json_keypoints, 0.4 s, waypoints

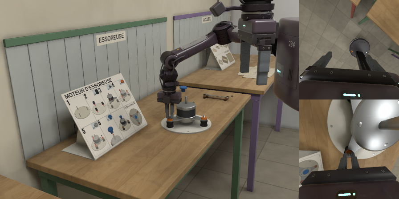R 485 -460 68, 0 0 -100, -92 39 0, 12. L 342 294 453, 0 0 -100, 0 -100 0, 110. Base. Camera 575 982 619, 0 -95 -31, -100 1 -3
{"right": {"points": [485.9, -459.8, 187.6, 500.1, -465.9, 67.5, 470.7, -453.5, 67.6]}, "left": {"points": [342.6, 293.6, 572.5, 342.3, 228.8, 452.5, 342.3, 358.8, 452.6]}, "base": [0.0, 0.0, 0.000]}

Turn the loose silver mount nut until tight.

{"right": {"points": [486.7, -460.0, 187.4, 489.8, -469.2, 67.3, 483.2, -450.3, 67.4]}, "left": {"points": [342.8, 293.6, 572.5, 342.4, 228.7, 452.4, 342.5, 358.7, 452.5]}, "base": [0.0, 0.1, 0.000]}
